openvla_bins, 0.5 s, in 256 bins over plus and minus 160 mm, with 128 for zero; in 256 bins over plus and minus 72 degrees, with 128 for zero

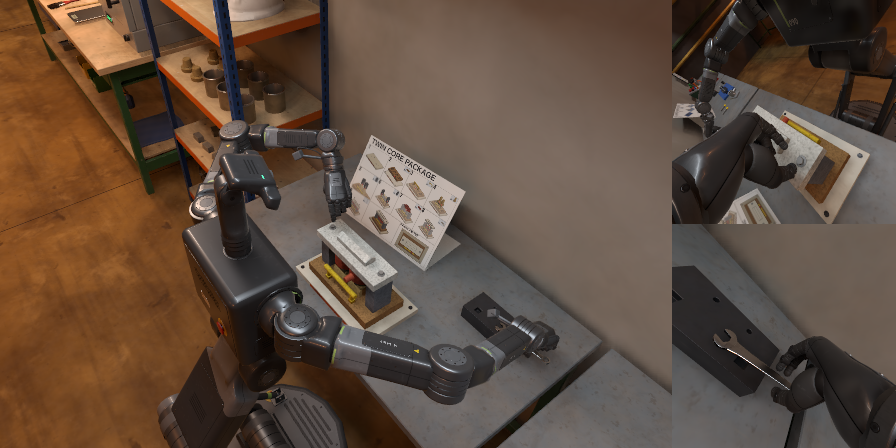R 549 350 1482, 11 73 67, 72 -52 45, 24, tips 15 27 125, 24 66 125, 6 66 125, -10 40 66, -21 39 60. L -11 -30 1607, 1 72 69, -17 -68 72, 13, tips 15 -27 125, 15 -67 126, 6 -44 74, -10 -40 66, -21 -39 59. Base. Camera 2185, 0 -72 -69

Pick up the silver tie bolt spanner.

128 128 128 128 128 128 32 128 134 128 127 123 128 128 122 128 128 128 128 128 128 128 128 128 128 128 128 128 35 128 128 128 128 128 128 128 128 128 128 128 128 128 128 128 128 128 128
